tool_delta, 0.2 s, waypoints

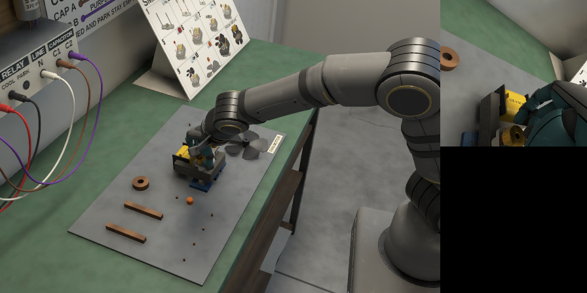R -22 676 772, 3 100 -1, -52 2 86, 17, tips 13 19 90, 14 60 91, 5 36 61. Base. Camera 1608, 2 63 77, 100 -3 0

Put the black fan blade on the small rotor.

R500500500500500500499t500500500i500500500m500500501 B500500500
